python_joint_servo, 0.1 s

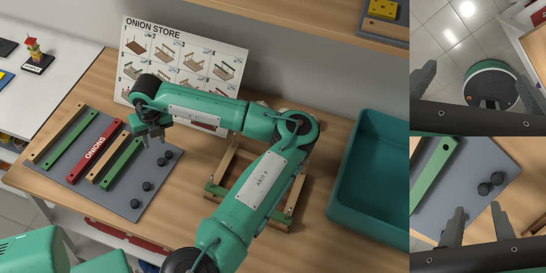R joints 94 62 -92 112 -87 92 52, 528 -327 128, -1 0 -100, -3 -100 1, 36. L joints 100 42 -90 88 97 -97 47, 646 251 211, 0 0 -100, 0 -100 0, 110. Torso joints 615. Base. Camera -114 -180 1060, 52 -25 -81, -40 -91 2
right.servo_j([1.647, 1.090, -1.601, 1.959, -1.521, 1.602, 0.903])
right.gripper.move(0.036)
left.servo_j([1.754, 0.736, -1.568, 1.540, 1.701, -1.699, 0.812])
left.gripper.move(0.110)
torso.move(0.615)
base.move(0.000, 0.000, 0.000)

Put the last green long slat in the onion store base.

right.servo_j([1.648, 0.955, -1.635, 1.826, -1.527, 1.561, 1.068])
left.servo_j([1.757, 0.736, -1.567, 1.539, 1.703, -1.702, 0.812])
torso.move(0.613)
